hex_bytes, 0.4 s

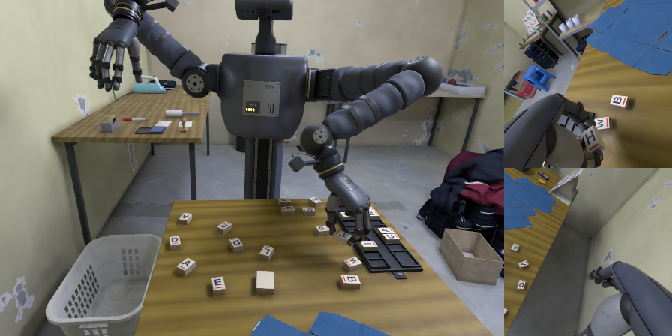R -284 98 749, 0 100 0, -14 0 -99, 96, tips 15 -12 123, 21 106 124, 4 106 125, -13 107 122, -28 104 102. L 219 400 605, 0 100 0, -74 0 67, 31, tips 15 -22 124, 23 -68 125, 7 -67 125, -10 -42 58, -22 -41 52. Base. Camera 465, 1 38 93, 100 -3 0

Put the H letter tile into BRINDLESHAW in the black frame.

8008008008008008000008008008008008008008008008008008008008008008008057D07F77FC7F3BB1D4C800800800800800800800800800800800800800800800800800800
